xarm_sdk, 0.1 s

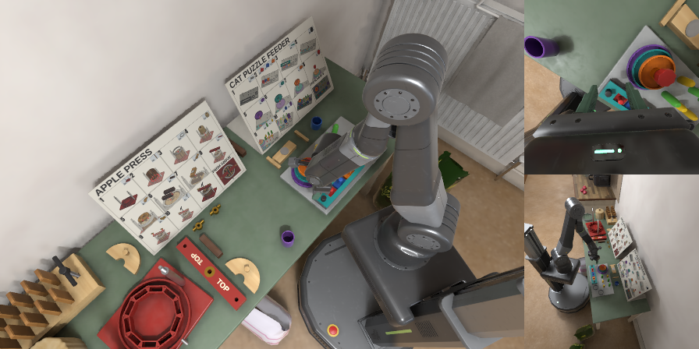R 314 148 105, 3 6 -100, 91 -42 0, 51. Base. Camera -38 448 1068, 43 -15 -89, -39 -92 -3
arm.set_servo_cartesian([314.0, 147.7, 104.6, 179.8, -4.0, 65.3])
arm.set_gripper_position(396)
base.move(0.0, 0.0, 0.0)

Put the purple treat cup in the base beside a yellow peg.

arm.set_servo_cartesian([282.7, 193.1, 105.1, 179.9, -2.5, 65.3])
